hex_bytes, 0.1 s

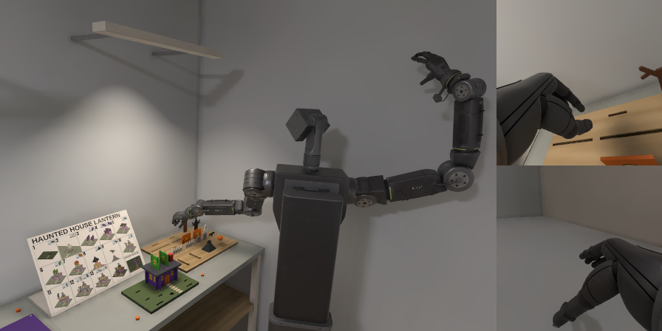R 622 -142 1184, -16 6 99, -45 -89 -2, 81, tips 13 -10 103, 18 89 104, 3 90 105, -11 90 102, -24 88 86. L -352 704 1602, -25 94 22, 94 29 -20, 7, tips 13 -25 105, 13 -53 106, 5 -36 62, -8 -33 55, -18 -33 50. Base. Camera 818, 1 21 98, 100 -6 0

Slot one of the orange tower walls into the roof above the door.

8008008008008008000008008008008008008008008008008008008008008008008D189884575485A887EB9800800800800800800800800800800800800800800800800800800
